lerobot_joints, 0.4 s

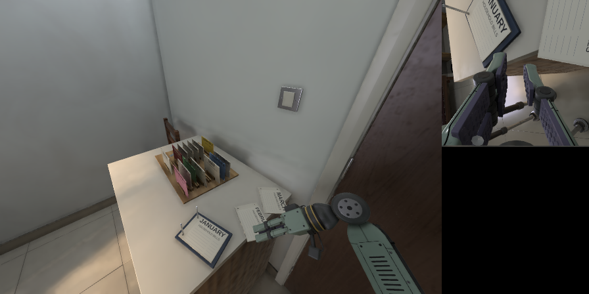R joints 95 64 -70 125 123 -96 11, 531 -57 83, -2 75 -66, 45 -59 -68, 18. Torso joints 617. Base. Camera 245 18 552, 85 17 -50, 20 -98 0
{"j1.pos": 94.5, "j2.pos": 64.2, "j3.pos": -69.7, "j4.pos": 125.3, "j5.pos": 122.8, "j6.pos": -95.9, "j7.pos": 10.5, "grip.pos": 15, "t1.pos": 617.4, "forward.pos": 0.0, "left.pos": 0.0, "turn_left.pos": 0.0}

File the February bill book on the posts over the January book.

{"j1.pos": 102.5, "j2.pos": 56.8, "j3.pos": -72.9, "j4.pos": 114.1, "j5.pos": 126.6, "j6.pos": -98.4, "j7.pos": 7.2, "grip.pos": 15, "t1.pos": 617.5, "forward.pos": 0.0, "left.pos": 0.0, "turn_left.pos": 0.0}
